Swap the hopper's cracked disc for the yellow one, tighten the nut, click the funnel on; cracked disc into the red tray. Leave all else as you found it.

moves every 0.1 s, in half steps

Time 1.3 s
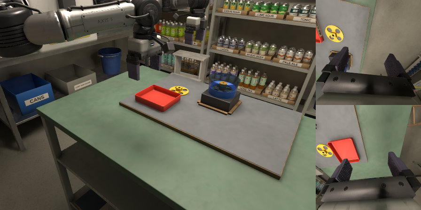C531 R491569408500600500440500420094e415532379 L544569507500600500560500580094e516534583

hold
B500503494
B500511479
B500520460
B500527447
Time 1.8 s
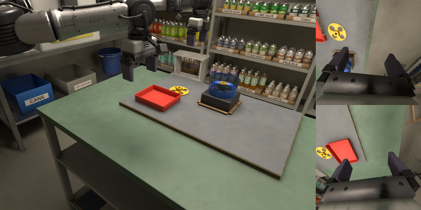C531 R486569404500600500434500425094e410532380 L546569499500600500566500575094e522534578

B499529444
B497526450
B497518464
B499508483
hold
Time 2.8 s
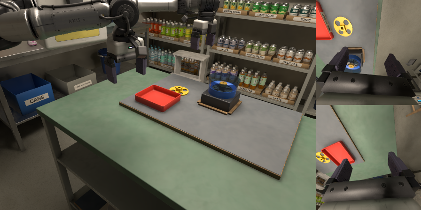C531 R477569400500600500425500434094e397532387 L550569486500600500575500566094e538534566

hold
R518504514503506494460 L503502490500516498460
R539508528506510485460 L506504479500530496460
R559514540510516477460 L505504475499538494460
R568516547511518473460 L505504475499538494460
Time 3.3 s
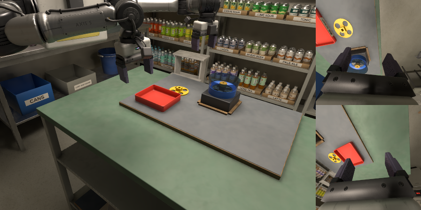C531 R486571406512599505420513441075e400535389 L550569482503600499588498548078e538535563

R570516551511520471460 L505506475500538496460
R572516552511520471460 L507506475500538496461
R572514552513520470460e530524519 L505506475500536496500
R572516550513520470460 L505506475497536494500
R572514548511520471460 L505506475497538494500
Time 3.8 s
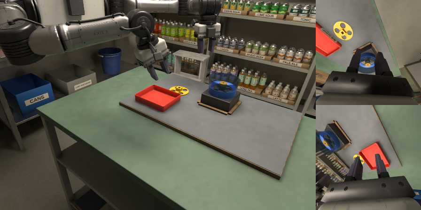C531 R503575418536593510417537457034e408543394 L552571476506600497598494520037e539536558

R572514550511520471465 L505504475499538494500
R572514550513520470500 L505504475500536496500
R572516548513522470500 L505504473500536496500e502494482
R571514546511522471500 L505504475499538494500
R573516546511520471500e536530538 L505504475499538494500
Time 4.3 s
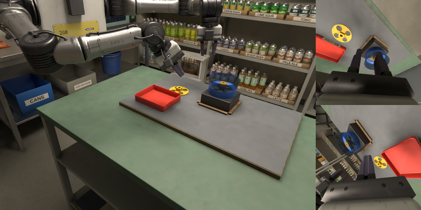C531 R522579431561579510424561478000e417552402 L553572470509599494598490485034e539535553

R573524540511520471500e533538541 L505506475500536496500
R570530533511520471500e531544545 L505506475500536496500
R565540523510516477500e529544547 L505506475497538494500
R556542514506512483500e527536545 L505506475497538494500
R541536506503506490500e522524536 L505506475499536494500
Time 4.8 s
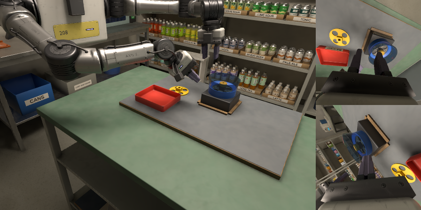C531 R540587439577563506437578495000e426562414 L555573463511599490587486453034e539536548

R524524501e515510523 L505506475500536496500
R512514497 L505510475500538496500
L504514477500538496500
L504516481499536494500
L504518483497536494500
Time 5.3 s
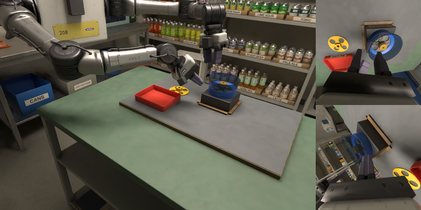C531 R543590439579561505439579496000e428563417 L556577457511598485563482424034e539537544

L505522487498530496500
L503524492500520498500
L502520496500510498500
L502510498
L502504500
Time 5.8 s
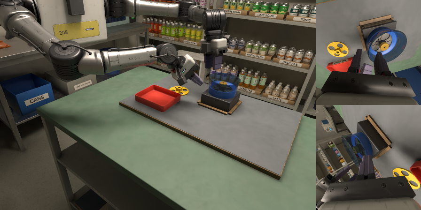C531 R543590439579561505439579496000e428563417 L557581455511598483552480417034e539540543

hold
hold
hold
R514512502 L504516498
R529524505 L510532497500500500486
R533534506 L511544495
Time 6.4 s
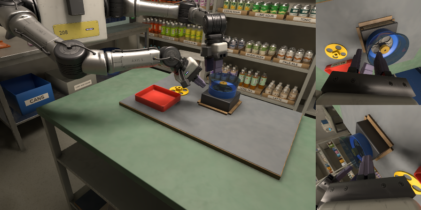C531 R547594440579561506439579496000e430563420 L558586454510598483552480417034e539541543

R528536503 L509542493
R518534500 L503536494
R508528499 L502524496
R502522500 L500512498
R500520500
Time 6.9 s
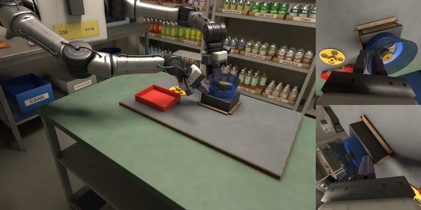C531 R550600440579561505439579496000e433566427 L559593453510598483552480417020e538545541

R500516500 L500500500
L500500502500500500480
L500500502
hold
hold
hold
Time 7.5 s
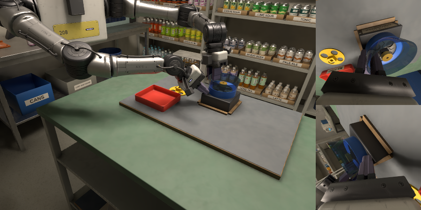C531 R550600440579561506440580496000e433566426 L559593453511598483552480417011e538545541

hold
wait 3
L502496500
L502492500
L502488500
L502484500e502488498
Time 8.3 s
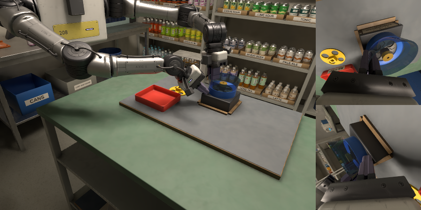C531 R550600440579560506440580496000e433566426 L559592453510598483551480416005e538545541

L502478500e502482500
L500482500
L498488502
L498488502
hold
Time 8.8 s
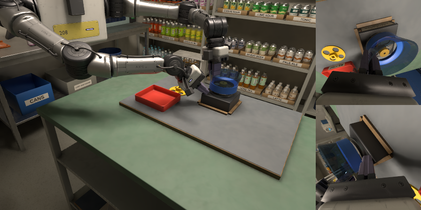C531 R550600440579561506440580496000e433566426 L559588453511598483552480417005e539542541

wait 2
L500500500
R500514500
R500500500
R496482500
R482468500e489484471
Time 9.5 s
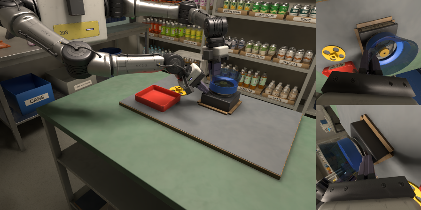C531 R550598441579561506439579496000e433566426 L559588453510598483552480417005e539542541

R463460496 L500496500
R438456489 L500478498
R416452487 L498460498
R403458480498498504500e429490417 L493448493500504500500
R399468475497496508500 L486448481500508500500
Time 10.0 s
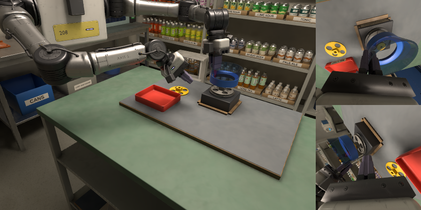C531 R530587437578563505437578495000e420564408 L558579452510598483550480416005e539539541

R396476467497494510500 L472462461500518500500
R394484465497492510540 L457484442500528500500
R391488464495490513540e417480439 L446498431500534500500
R391486464495490513540e415472443 L444504430500536500500
R393484463495492513540e414472449 L448514431500536500500
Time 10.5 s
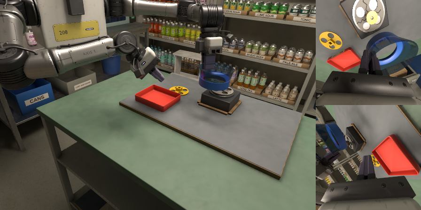C531 R505583429572569507432572488000e398559391 L547576438506598482529481406005e537538528

R394486465495492513540e413474455 L451528437498536500500
R394488465495490513540e411474461 L460550450498534500500
R394488465495490513540e408472466 L472568467500534500500
R393486463495492513540 L484580482500536500500
R394486465497492512540 L493584493498534500500
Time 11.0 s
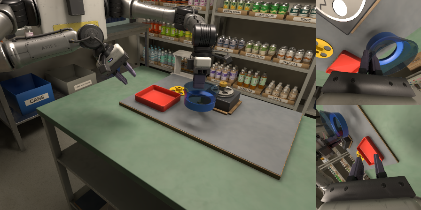C531 R474578418562578509425563479033e374553381 L538592426498598481494481402005e533545517

R391486464496490515540 L498576500498526500500
R393486463495490513540 L500560502500516498500e496524498
R393484463495492513540 L500540500500508498500e498510496
R393484463495492513538 L500526500e498510500
R393484463495492513500 L500512500e498508502
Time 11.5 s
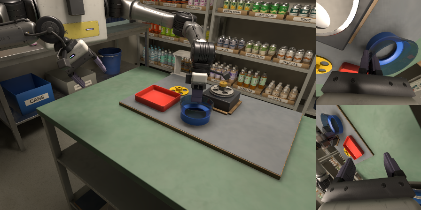C531 R446575409553584510421553470078e347546379 L538605426497598481483480403005e532551517

R394486465495490513500 Le500500498
R398486465497490512500
R406486468497492510500
R425490474497494508500
R450494483497496506500 L500500502500500500518
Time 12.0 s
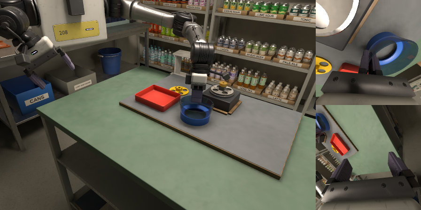C531 R423571401544589510419545463094e323541385 L538605426497598480484480403005e532551516

R477496492
R494498497500500502500
hold
hold
hold
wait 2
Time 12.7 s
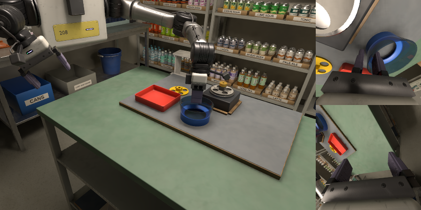C531 R421571401543590510418544463094e321540386 L538605427497598480484480403023e532551517

L500478504
L503454508502502500521
L508428515504510500500
L512416521508518497500
L527418527512522497500
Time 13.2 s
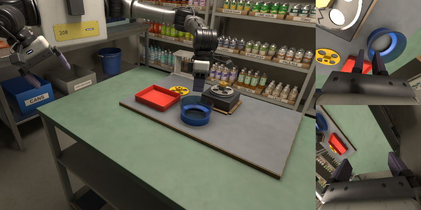C531 R421571401543590510418544463094e321540386 L539591430497599483477483404024e534545519

L543436529514524496500
L566456533514526496500
L584472535513526494500
L591486536513526494500
Re502500500 L584498535511526495500e497484488
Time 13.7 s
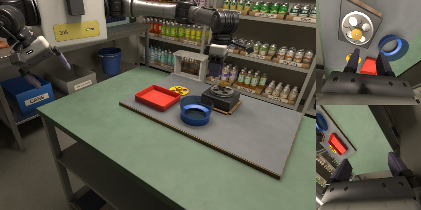C531 R421571401543590510418544463094e321540386 L557580438498600496455496411044e534538518

L561514525508518497500
L536526514504508498500
L515528504502504498500
L504516502
hold
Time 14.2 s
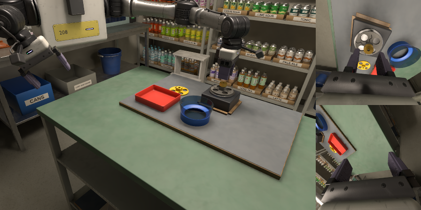C531 R421571401543590510418544463094e321540386 L566584442500600500447500415044e533538517

hold
hold
L498520500
L498540500
L498544500
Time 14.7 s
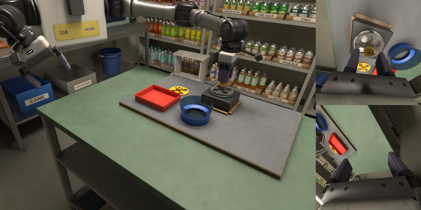C531 R421571401543590510418544463094e321540386 L566589442500600500447500415044e533541517

L498530500
L500516500
hold
hold
L500498500500500500475
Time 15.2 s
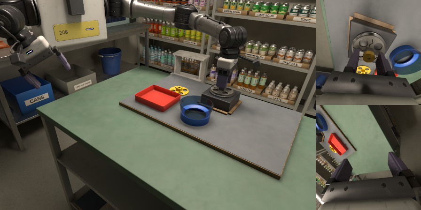C531 R421571401543590510418544463094e321540386 L566593442500600500447500415044e533543517

hold
hold
hold
hold
hold
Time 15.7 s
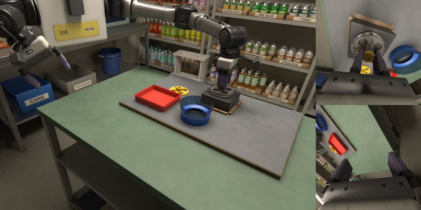C531 R421571400543590510418544463094e321540386 L566593442500600500447500415029e533543517

L500500502500492500500
L500500500502454500500
L500500502502412500500e500498498
L500500502502392500500
L500500502502388500500
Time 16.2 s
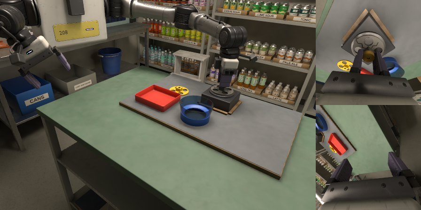C531 R421571400543590510418544463094e321540386 L566593442500600500496500400029e533543517

L500500502502386500500e500498498
L500500502502386500500
L500500502502386500500
L500500502502388500500
L500500502502388502500e498498500
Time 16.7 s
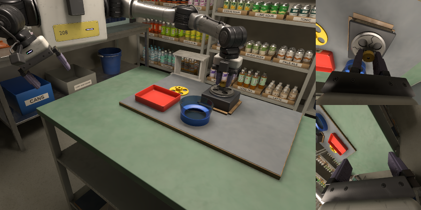C531 R421571400543590510418544463094e321540386 L566593442500600500589500454029e533544517

L500500502502386502500
L500500502502386502500
L500500502502388502500
L500500502500388502500e500500500
L500502502500386502500
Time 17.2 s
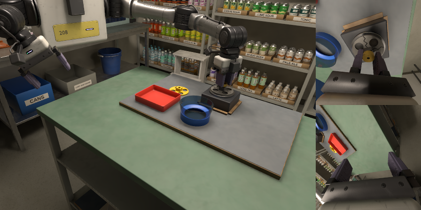C531 R421571400543590510418544463094e321540386 L566593442500600500590500543029e533544516

L500502502500386502500
L500502502500388500500e500502502
L500502502500388500500
L500502502500388500500
L500502502500386500500e500502502
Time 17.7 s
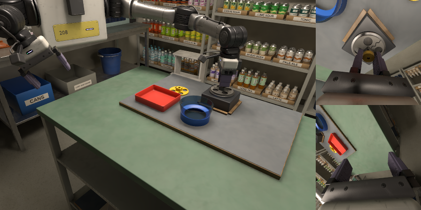C531 R421571400543590510418544463094e321540386 L566593442500600500500500600029e533544516

L500502502500386500500
L500502502500386500500
L500502502500388500500e500502502
L500502502500388500500
L500502502500386500500
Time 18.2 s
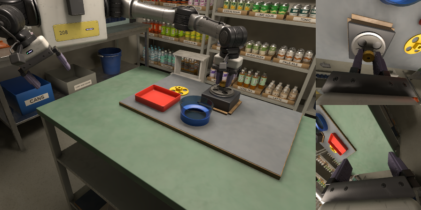C531 R421571400543590510418544463094e321540386 L566593442500600500420500560029e533545517

L500502500500386500500e500498500
L500502500500394500500
L500502502500432500500
hold
hold
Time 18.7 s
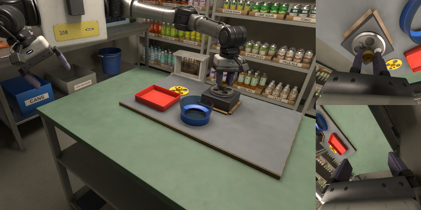C531 R421571400543590510418544463094e321540386 L566593442500600500400500493029e533545517

hold
L500502500500500500510
L500502500500500500508
hold
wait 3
L500500500500510500500
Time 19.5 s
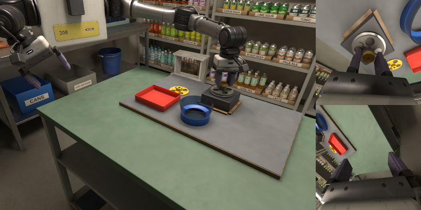C531 R421571401543590510418544463094e321540386 L566593442500600500400500492037e533545517

L500502498500526500500
L500502498500550500500
L500502498500580500500
L500500500500600500500
L500500500500606500500
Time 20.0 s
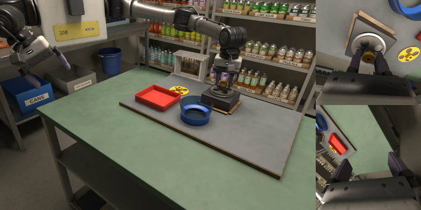C531 R421571401543590510418544463094e321540386 L566593442500600500407500537037e533546516

L500500500500606500500e500494502
L500500500500606500500
L500498500500606500500
L500500500500606500500
L500502500500606502500e500494496
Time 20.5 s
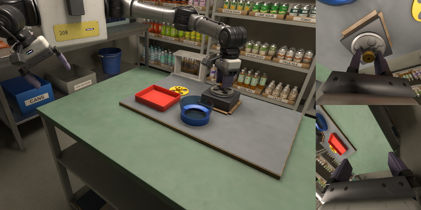C531 R421571401543590510418544463094e321540386 L566593442500600500478500597037e533545516

L500502500500608502500
L500498500500608500500
L500500500500606500500
L500500500500606500500e500492500
L500500500498606500500
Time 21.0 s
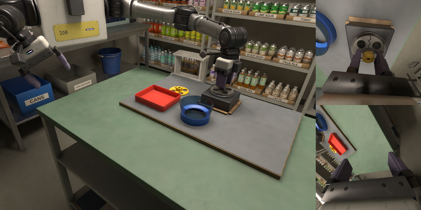C531 R421571401543590510418544463094e321540386 L566593442500600501575500566037e533544516

L500500500498606500500
L500500500500606500500
L500500500500606500500
L500500500500608500500e500496500
L500500500500608500500
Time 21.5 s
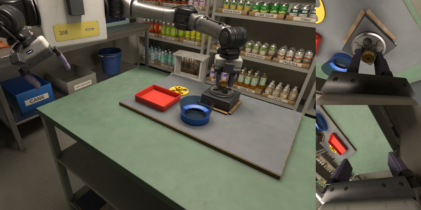C531 R421571401543590510418544463094e321540386 L566593442500600500597500475037e533544516

L500500500500606500500
L500500500500606500500
L500500500498606500500e502492502
L500500500498606500500
L502500500500606500500
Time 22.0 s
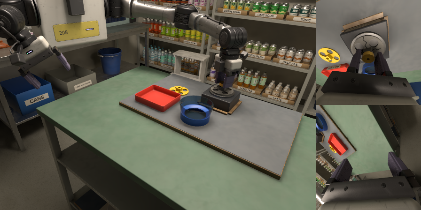C531 R421571401543590510418544463094e321540386 L566593442500600500534500406037e533543516

L500500500500608500500
L498500500500606500500
L500500500500584500500
L500500500500542500500
L500500500500512500500
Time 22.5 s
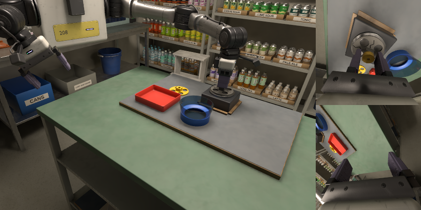C531 R421571401543590510418544463094e321540386 L566593442500600500460500409037e533543516

hold
L500500500500500500486
hold
hold
hold
hold
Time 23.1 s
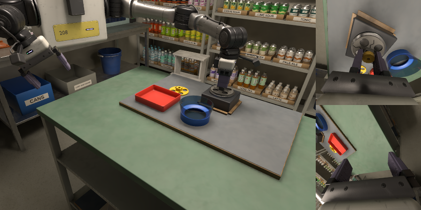C531 R421571401543590510418544463094e321540386 L566593442500600501459500409029e533543516

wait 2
L500500500500500500493
L500500500500476500504e500494502
L500500500500432500500
L500500500500402500500
L500500500500392500500
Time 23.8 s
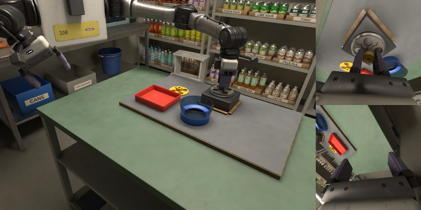C531 R421571401543590510418544463094e321540386 L566593442500600500499500400029e533543516

L500500500500390500500e500500502
L500500500500390500500
L500500500502390500500
L500500500502390500500e500498496
L500500500500390500500
